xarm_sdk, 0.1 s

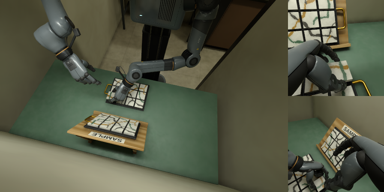R 502 -208 278, -27 32 -91, 83 56 -4, 42, tips 17 6 124, 27 86 125, 6 44 75, -13 40 66. L 487 -164 51, -1 -60 -80, -99 -8 7, 31, tips 17 -13 124, 26 -76 125, 6 -45 64, -14 -43 56. Base. Camera 797 70 825, -42 -5 -91, -23 97 5
right.set_servo_cartesian([502.3, -207.6, 278.3, -177.2, -24.6, 123.1])
right.set_gripper_position(374)
right.move_thumb(16.5, 6.4, 123.7)
right.move_index(27.1, 86.2, 125.2)
right.move_middle(5.6, 44.1, 74.9)
right.move_ring(-13.1, 40.4, 66.2)
left.set_servo_cartesian([487.3, -164.0, 50.8, 174.7, -36.5, -82.0])
left.set_gripper_position(271)
left.move_thumb(17.3, -13.4, 123.6)
left.move_index(26.2, -76.1, 125.1)
left.move_middle(5.6, -44.8, 63.5)
left.move_ring(-13.6, -43.1, 55.9)
base.move(0.0, 0.0, 0.0)

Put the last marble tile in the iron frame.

right.set_servo_cartesian([502.3, -207.4, 278.4, -177.2, -24.7, 123.1])
right.set_gripper_position(373)
right.move_thumb(16.6, 6.5, 123.7)
right.move_index(27.1, 86.4, 125.1)
right.move_middle(5.6, 44.1, 75.0)
right.move_ring(-13.2, 40.4, 66.3)
left.set_servo_cartesian([486.2, -162.3, 44.1, 173.2, -32.6, -80.6])
left.set_gripper_position(137)
left.move_thumb(19.4, -24.6, 122.5)
left.move_index(25.2, -64.5, 123.1)
left.move_middle(5.6, -44.3, 63.9)
left.move_ring(-13.4, -42.6, 56.3)
